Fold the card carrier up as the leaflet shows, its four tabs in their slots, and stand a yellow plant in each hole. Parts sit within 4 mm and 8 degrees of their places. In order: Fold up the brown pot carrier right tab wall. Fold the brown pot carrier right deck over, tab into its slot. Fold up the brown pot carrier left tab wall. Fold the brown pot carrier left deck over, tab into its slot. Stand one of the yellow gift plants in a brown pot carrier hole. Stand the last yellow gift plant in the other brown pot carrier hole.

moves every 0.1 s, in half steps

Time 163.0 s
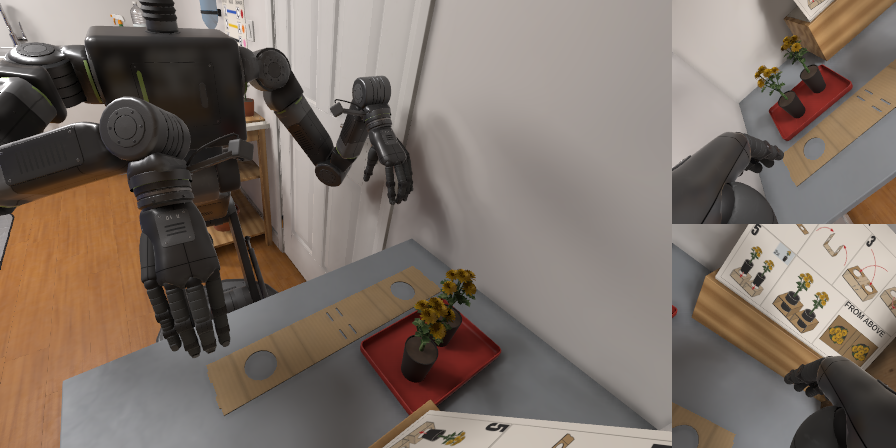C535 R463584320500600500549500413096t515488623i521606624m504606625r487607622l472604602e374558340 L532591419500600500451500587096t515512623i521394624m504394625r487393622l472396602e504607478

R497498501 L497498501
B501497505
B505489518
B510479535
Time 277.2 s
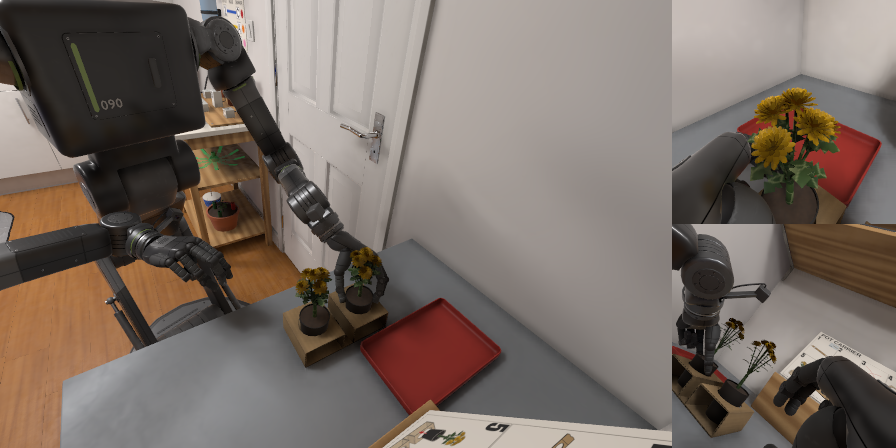C535 R450613358570564469558423474036t515521624i524572625m506572625r490541566l479539560e352583319 L520623360507580441400507497051t516489625i523423625m506423626r490457556l478458551e467599463

Lt500494500i500503500m500503500
Lt500501500i500501500m500501500
Li500499500m500499500
Lt500501500i500498500m500498500
Lt500502500i500497500m500497500
Lt500503500i500497500m500497500
Lt500506500i500492500m500491500r500502503l501502502
Lt500503500r500503504l501502503
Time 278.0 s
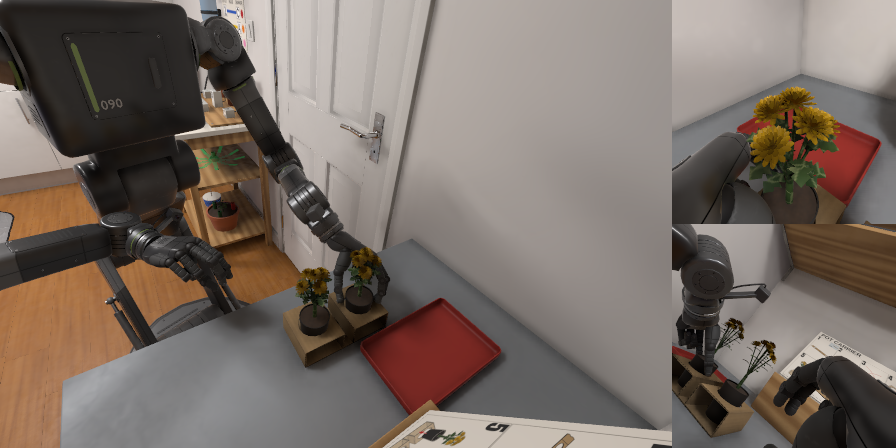C535 R450613358570564469558423474036t515521624i524572625m506572625r490541566l479539560e352583319 L520623360507580441400507497064t516495625i524416626m506416626r490458558l478459552e467599463

Lr500502507l501502506
Lt500499500
Lr500500504
Ll500500502
Lr500500502l500500502
Lr500500502
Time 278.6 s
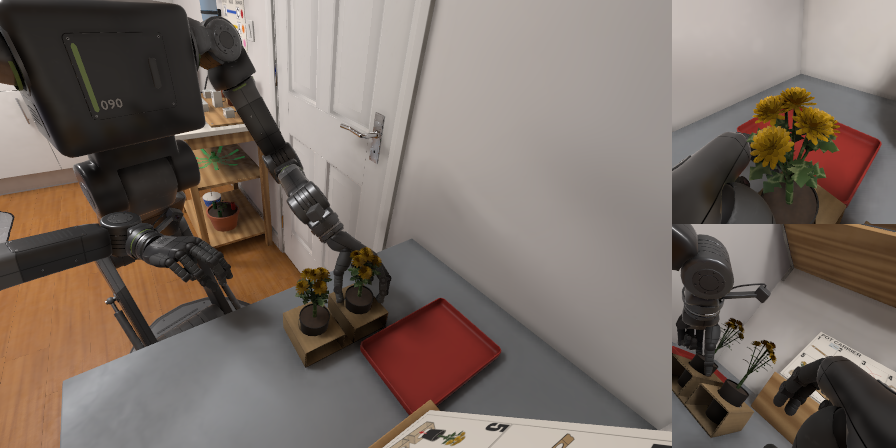C535 R450613358570564469558423474036t515521624i524572625m506572625r490541566l479539560e352583319 L520623360507580441400507497067t515494625i524413625m506412626r490460565l479461559e467599463

L500498500
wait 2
L500492504
L498482512
L496464528
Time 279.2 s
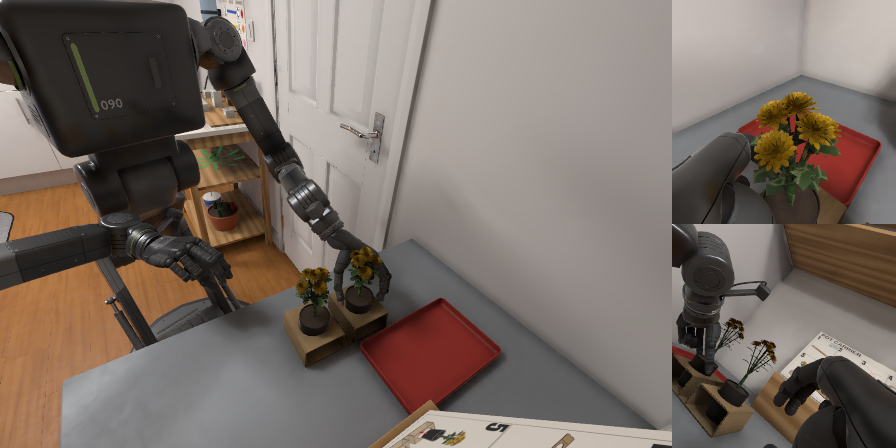C535 R450613358570564469558423474036t515521624i524572625m506572625r490541566l479539560e352583319 L520621361507580441400507497067t515494625i524413625m506412626r490460566l479461559e467599463

L494444543
L496426556e519486546
L493422564e520482553
L492438583e513480573
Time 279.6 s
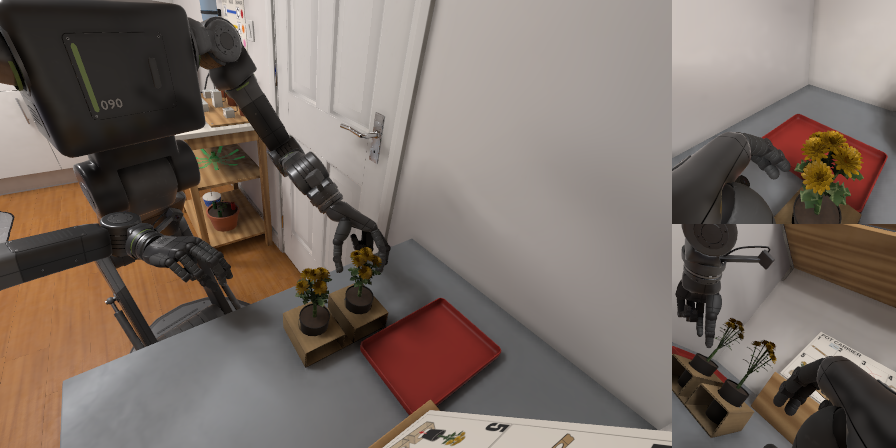C535 R450613358570564469558423474036t515521624i524572625m506572625r490541566l479539560e352583319 L518608371507580441400507497067t515494625i524413625m506412626r490460566l479461559e470596472

L488460592e502478589
L491482567
hold
L499500502500500500500
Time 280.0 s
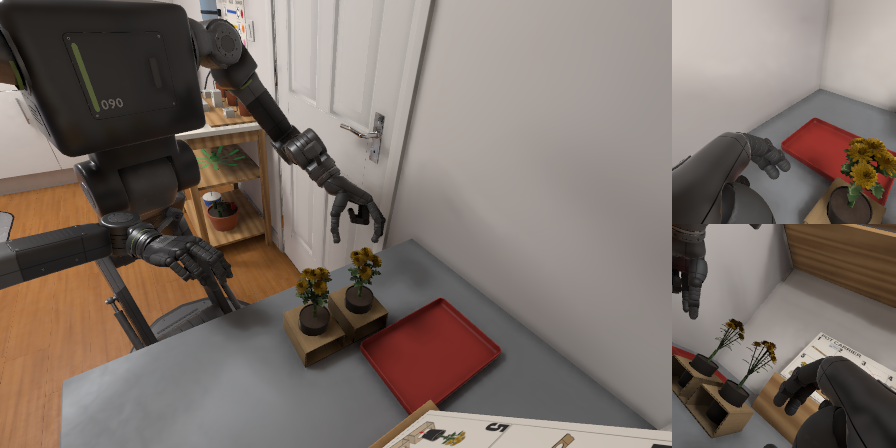C535 R450613358570564469558423474036t515521624i524572625m506572625r490541566l479539560e352583319 L517603384507580441400507497067t515494625i524413625m506412626r490460566l479461559e470593484

hold
hold
hold
hold
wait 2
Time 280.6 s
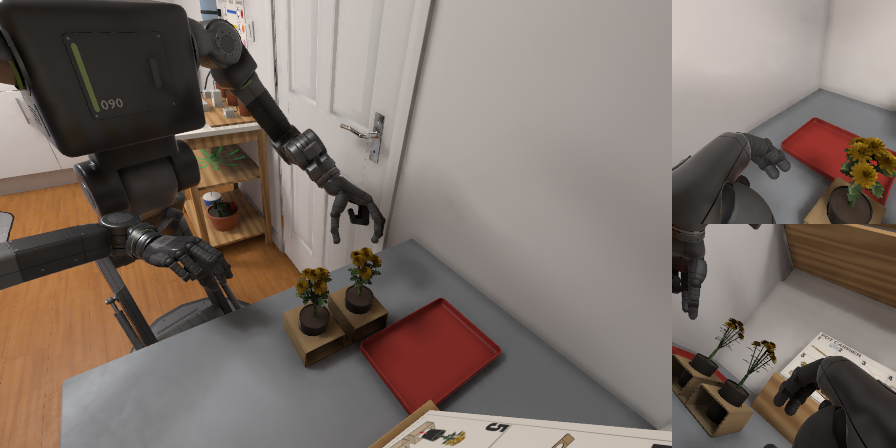C535 R450613358570564469558423474036t515521624i524572625m506572625r490541566l479539560e352583319 L517603384507580441400507497067t515494625i524413625m506412626r490460566l479461559e470593484

L501498498
hold
hold
hold
hold
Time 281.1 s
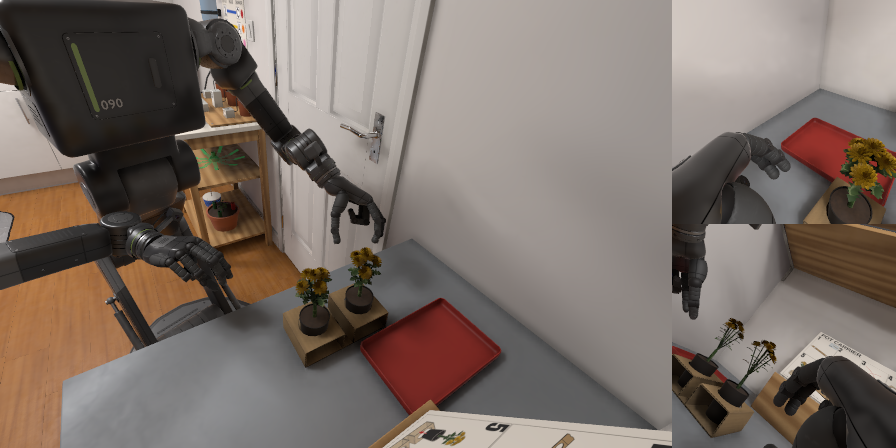C535 R450613358570564469558423474036t515521624i524572625m506572625r490541566l479539560e352583319 L517603384507580441400507497067t515494625i524413625m506412626r490460566l479461559e470593484

hold
hold
hold
hold
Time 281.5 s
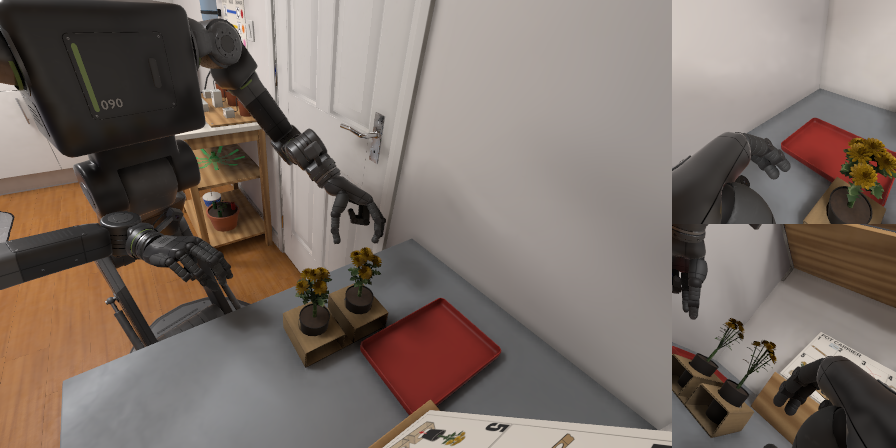C535 R450613358570564469558423474036t515521624i524572625m506572625r490541566l479539560e352583319 L517603384507580441400507497067t515494625i524413625m506412626r490460566l479461559e470593484

done
